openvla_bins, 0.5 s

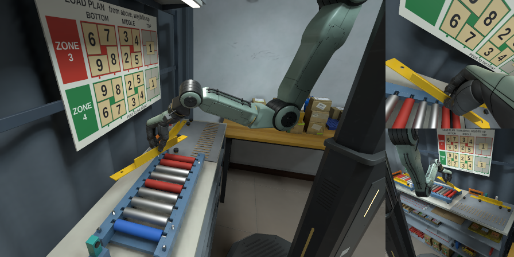R -133 72 732, -6 91 41, -82 -28 49, 0, tips 20 47 148, 32 64 150, 7 65 150, -14 52 67. Base. Camera 1385, 2 -91 -41

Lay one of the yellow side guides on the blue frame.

103 171 89 138 65 106 0 128 128 128 128 127 128 129 127 127 128 128 128 128 128 128
